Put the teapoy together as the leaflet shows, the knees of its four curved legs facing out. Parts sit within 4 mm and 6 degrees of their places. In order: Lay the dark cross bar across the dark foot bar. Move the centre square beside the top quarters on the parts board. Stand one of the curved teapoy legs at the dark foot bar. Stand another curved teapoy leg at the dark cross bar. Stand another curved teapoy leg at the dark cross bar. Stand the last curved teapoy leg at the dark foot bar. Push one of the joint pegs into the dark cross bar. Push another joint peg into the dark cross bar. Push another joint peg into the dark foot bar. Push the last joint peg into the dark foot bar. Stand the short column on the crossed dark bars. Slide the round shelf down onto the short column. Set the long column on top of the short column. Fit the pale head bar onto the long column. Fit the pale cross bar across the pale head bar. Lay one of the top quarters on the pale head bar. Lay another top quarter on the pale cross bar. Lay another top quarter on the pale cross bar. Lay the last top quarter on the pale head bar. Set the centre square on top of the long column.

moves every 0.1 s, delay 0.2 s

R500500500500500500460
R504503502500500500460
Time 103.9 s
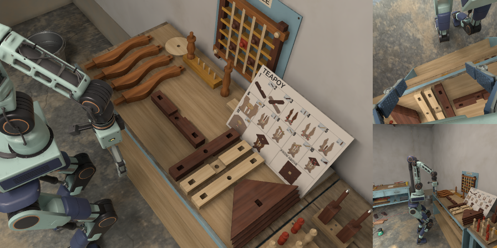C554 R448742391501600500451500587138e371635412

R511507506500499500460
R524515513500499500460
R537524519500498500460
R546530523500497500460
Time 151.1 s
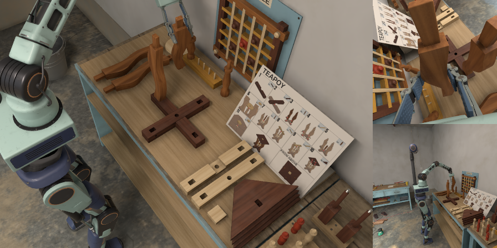C554 R501730517537578449411512456055e424643490

R532511467487491499500
R521506477491494500500
R513504486494496500500
R505501494
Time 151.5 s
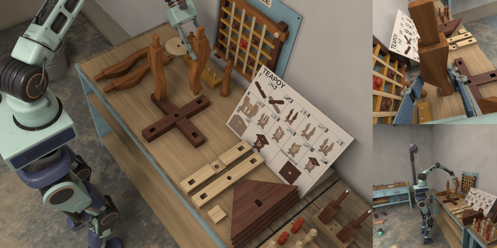C554 R518735501547564439420502440055e429650491

R500500498
hold
hold
hold
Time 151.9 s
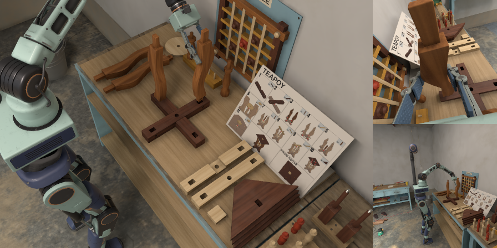C554 R520735499548562438421500438055e430651491

hold
R500502500
R500505500500500499500
R500508500
R500509500
R500510500
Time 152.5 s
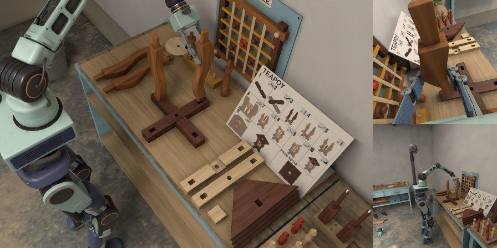C554 R520737499549562438421500438055e430652491

R500511500
R500514500
R500514500
R499512500
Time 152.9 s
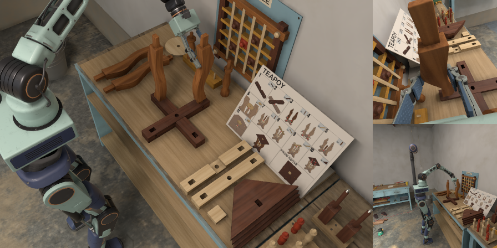C554 R520741499549562438421500438055e430654492

R500508500501499500500
R500504500
hold
hold
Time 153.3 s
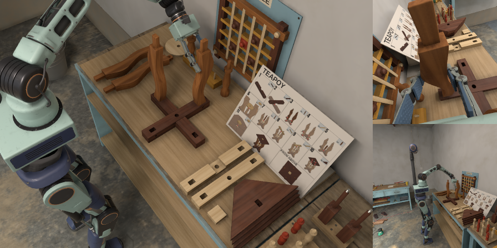C554 R520746499549561438422501438055e431657493

hold
R500502500501500500517
R500501500
R500500500
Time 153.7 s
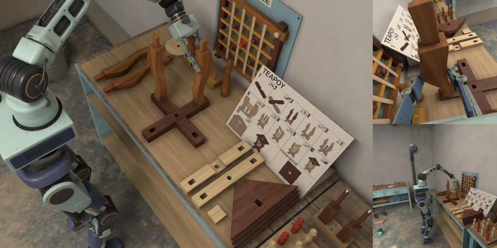C554 R520746499549561438422501438055e431657493

hold
hold
hold
hold
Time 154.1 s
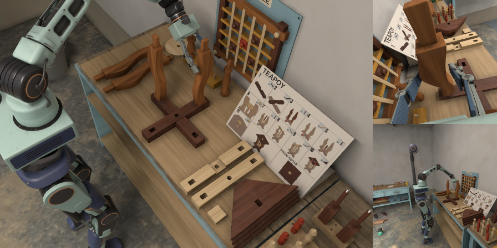C554 R520746499549562439422501438072e431657493

hold
hold
R497498504
R494495508
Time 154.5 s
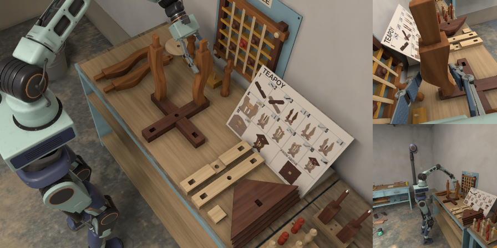C554 R520746499549562439422501438072e431657493

R488491515
R483490520501501500492
R475496524508506499500
R467507526517511498500
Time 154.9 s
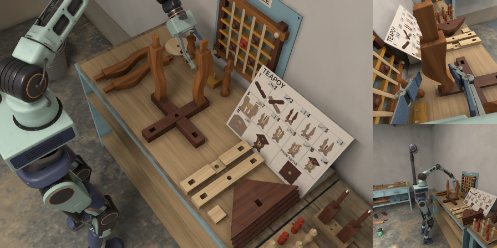C554 R516744504549562439422501438072e429656493

R459517526526515498500
R454524525532519497500
R450528523535522498500e481466490
R448529520535522500500e481467488
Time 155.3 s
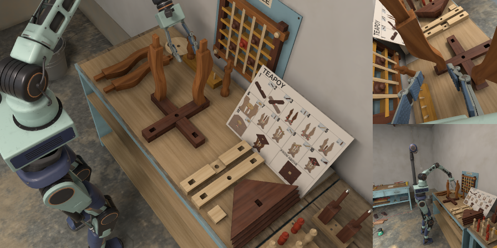C554 R501748515542577452412520456064e424651493

R447529518535522501500e481468486
R447529515533522502500
R446532512534523502500
R447533508533524501500
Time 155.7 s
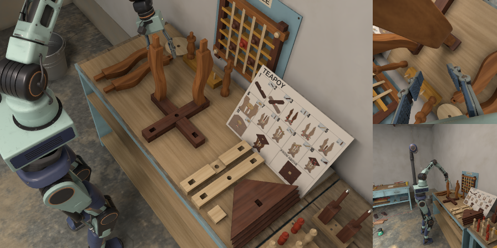C554 R478761524533593485406533502064e415637489

R447534504533526500500
R451533501532526498500
R456530498529525497500
R462526497526524496500
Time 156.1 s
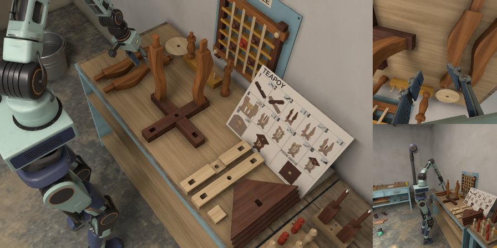C554 R455775527534592520416520550064e403632489

R475518498518518497500e468528516
R485511498511511498500e481519509
R493505499506505499500e492509504
hold
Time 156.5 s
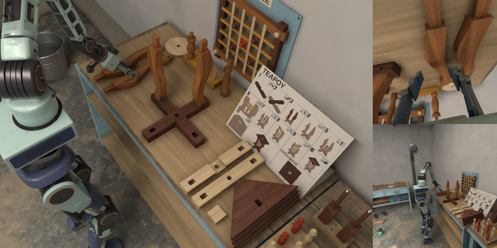C554 R441785526546581536435503576064e385645499

hold
hold
R502505502
R503511504
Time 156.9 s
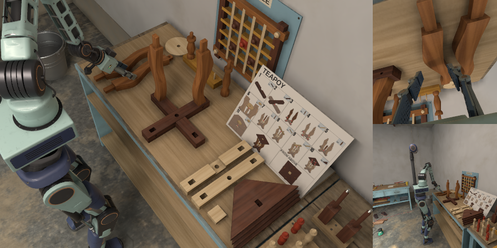C554 R440786526549579538439500579064e383647500

R503517505
R503520505
R503521503
R502519501
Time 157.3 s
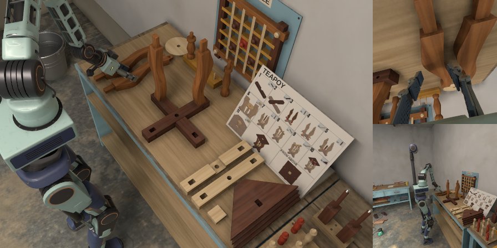C554 R441791528549579538439500579064e384651502

R502516501
R501512501
R500506500
hold
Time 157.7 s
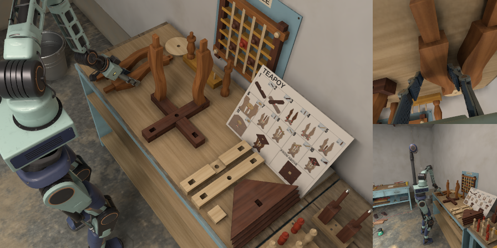C554 R442799529549579538439500579064e386660505

hold
R500500500500500501460
R500500500500500501460
R500500500500500500460
R500500500500500500460
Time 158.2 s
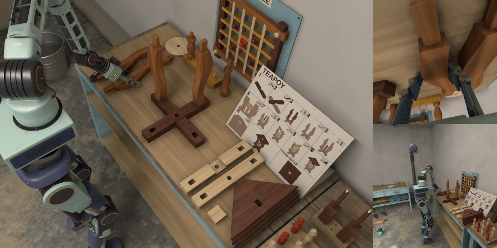C554 R442800529549579538439500579064e387661505

R500500500500500500490
R500500500500500500490
R500500500500500500490
hold
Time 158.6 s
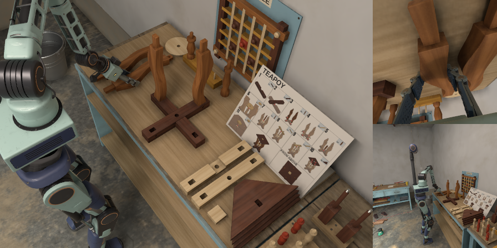C554 R442800529548579538439499579055e387661505

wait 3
R500496500
R500490500
R501480501
R500472500500500500500
R498465495499502505500
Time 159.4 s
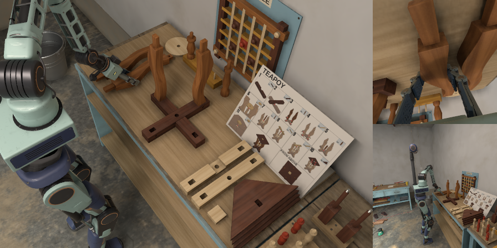C554 R442797528548579538439499579055e387659505

R495461488497506511500
R491456479494510519500
R487453473492513525500
R484450469492516529500
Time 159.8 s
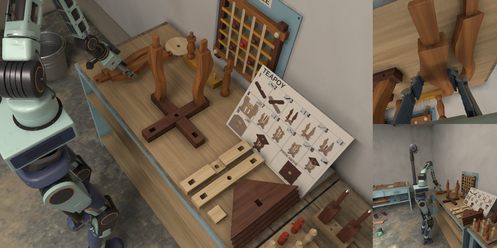C554 R440782525540586532444496582055e391641497

R483450467493517530500
R485450465495518530500
R489451463496519530500
R495454459497519530500
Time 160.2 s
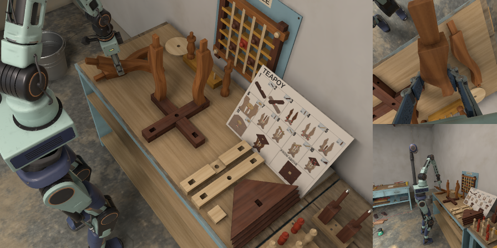C554 R433762511505599515468487594055e409616471

R503459457499520529500
R514465455501521528500
R524471453502522526500
R533479453502522523500
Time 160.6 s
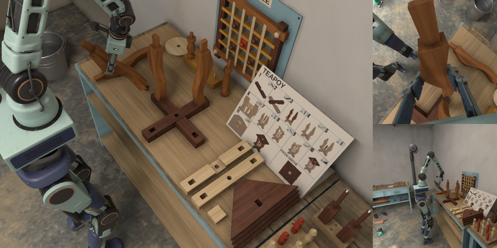C554 R433743492466592517504483598055e419607448

R538486454501522520500
R543491456501523517500
R547496457501525516500
R546500460501525514500
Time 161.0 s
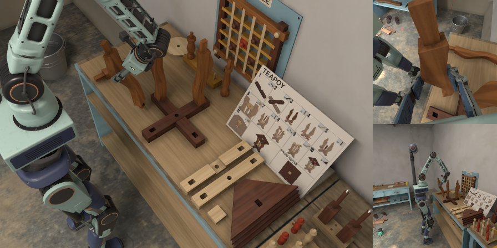C554 R447735472446576535541488590055e432610437

R544502464501525513500
R534503474501520509500
R522503484500514505500
R510501494500507502500
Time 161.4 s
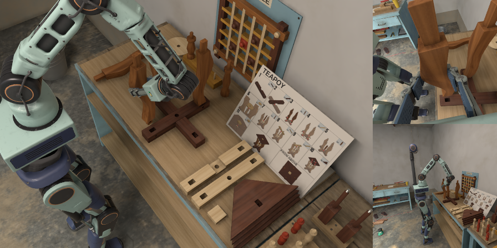C554 R466735455448564557573498569055e449620426

R503499499
hold
hold
hold
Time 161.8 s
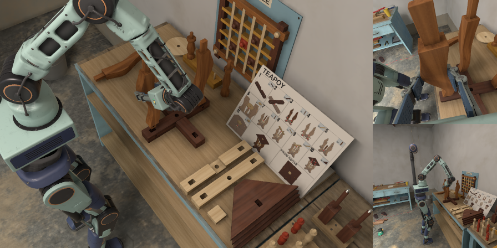C554 R470735452451562562579500562055e452624423

hold
R499502499
R499505499
R499508499
R499510499500499500500
R499511499
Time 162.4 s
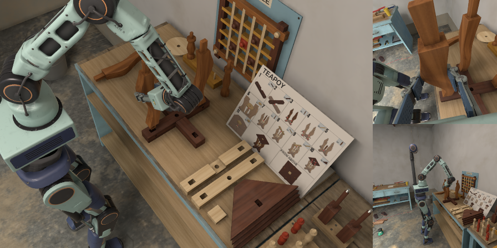C554 R470736452451562562579500562055e453624423

R500512499
R500514499
R500515500
R500513500
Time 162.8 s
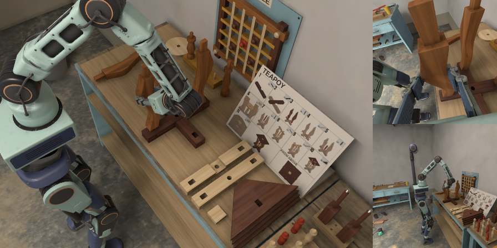C554 R470741452451562561578500563055e456627422

R500510500
hold
R500502500
hold
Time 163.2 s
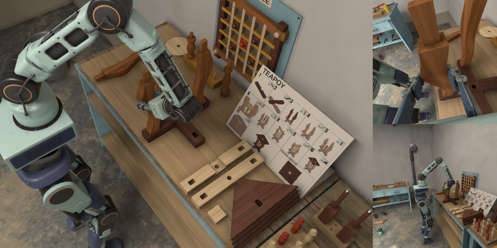C554 R470747452451562561578500563055e459631422

hold
R500501501499500500517
R500500501
hold
hold
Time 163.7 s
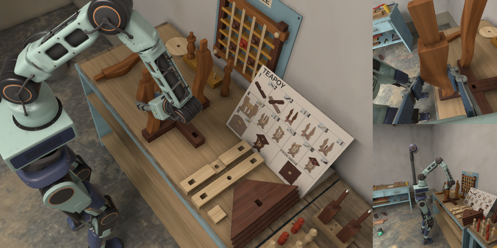C554 R470747452451562561578500563055e459631422

hold
hold
hold
hold
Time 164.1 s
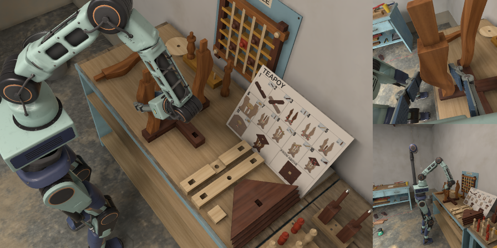C554 R470747452451562561578500563072e459631423

R502498497
R506495493
R511491486
R514488480500499500492
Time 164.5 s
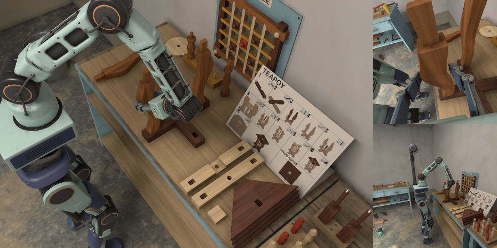C554 R470747452451562561578500563072e459631422

R510484473500493498500
R502481469500485495500
R491477467499475491500
R481475468498467489500
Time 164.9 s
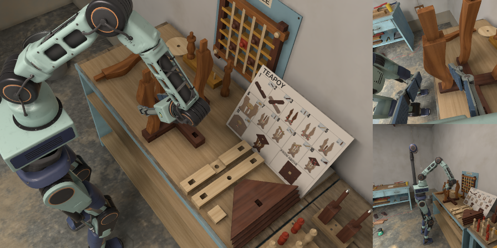C554 R475741443449563559575500566072e458630420

R474476478497463488500
R471479491497463489500
R469482505497463490500
R467486517497462490500
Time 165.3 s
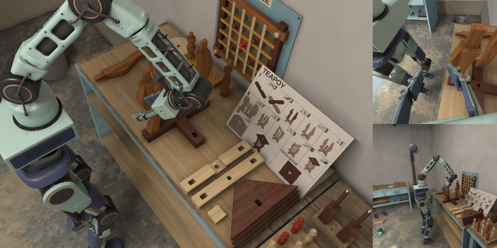C554 R467731430440573532539492592064e449620422

R466491529497462490500
R467495537497463491500
R470501542498463491500
R473506546499462491500
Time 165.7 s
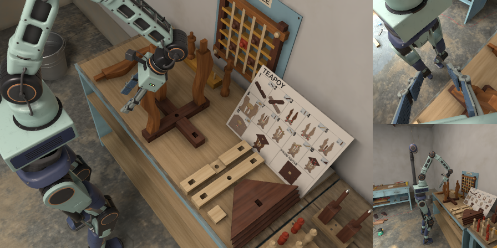C554 R454725437445583495484495599064e429608431

R477511550499463491500
R482515551498464491500
R486521550498464492500
R489526550499463492500
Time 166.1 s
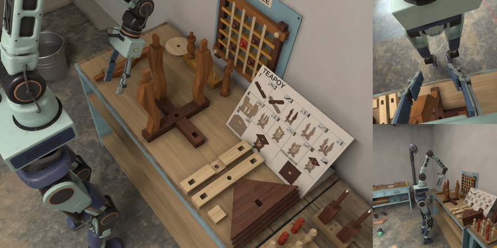C554 R442728457469589466433505574064e417604440

R493529548499464491500
R496531546498464490500
R498532544497464490500
R499534542496464489500
